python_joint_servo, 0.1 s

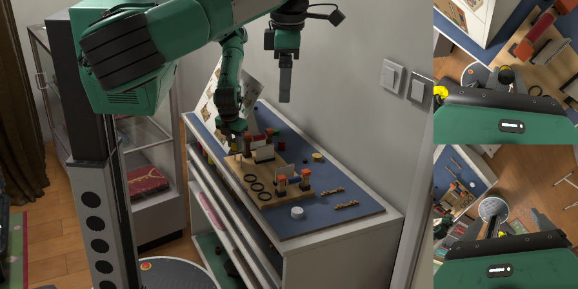R joints 132 61 -110 116 -65 97 -126, 467 -306 559, 0 0 -100, 0 -100 0, 110. L joints 50 54 -105 133 32 -86 149, 303 248 99, 11 18 -98, 86 -51 0, 30. Torso joints 799. Base. Camera 460 -1191 911, -13 86 -49, 99 14 -2
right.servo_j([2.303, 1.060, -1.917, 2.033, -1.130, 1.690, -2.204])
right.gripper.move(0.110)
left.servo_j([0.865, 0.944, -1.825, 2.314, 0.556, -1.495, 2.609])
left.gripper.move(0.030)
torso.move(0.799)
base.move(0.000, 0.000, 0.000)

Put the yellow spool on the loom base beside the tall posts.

right.servo_j([2.302, 1.061, -1.917, 2.034, -1.131, 1.689, -2.204])
left.servo_j([0.862, 0.940, -1.835, 2.301, 0.547, -1.483, 2.610])
left.gripper.move(0.020)
